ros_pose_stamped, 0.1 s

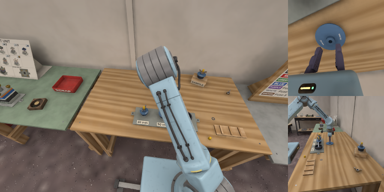R 545 137 52, -1 1 -100, 12 99 1, 37. Base. Camera 17 194 653, 65 8 -76, 12 -99 0
pose: {position: {x: 0.5454, y: 0.1370, z: 0.0517}, orientation: {x: -0.059, y: -0.998, z: -0.004, w: 0.003}}
gripper: {position: 0.0368}
base: {forward: 0.0000, left: 0.0000, turn_left: 0.000}

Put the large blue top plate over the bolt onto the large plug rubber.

pose: {position: {x: 0.5424, y: 0.1366, z: 0.0397}, orientation: {x: -0.058, y: -0.998, z: -0.004, w: 0.003}}
base: {forward: 0.0000, left: -0.0002, turn_left: 0.000}
